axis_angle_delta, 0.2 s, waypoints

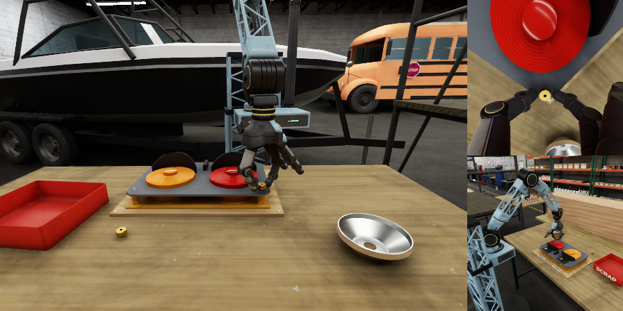R 680 -122 69, 1 0 -100, -48 87 0, 28, tips 0 -26 175, 30 122 159, 0 25 178, -30 125 157. Base. Camera 1264 -262 341, -95 10 -31, 11 99 -1

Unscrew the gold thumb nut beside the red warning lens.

position: 0.1 0.1 0.1; rotation: 0.00 0.00 -1.00 24.5; gripper: 2.9; thumb: 0.0 0.0 0.0; index: 0.0 0.3 -0.3; middle: 0.0 0.0 0.0; ring: 0.0 -0.1 0.1
base: 0.0 0.0 0.0
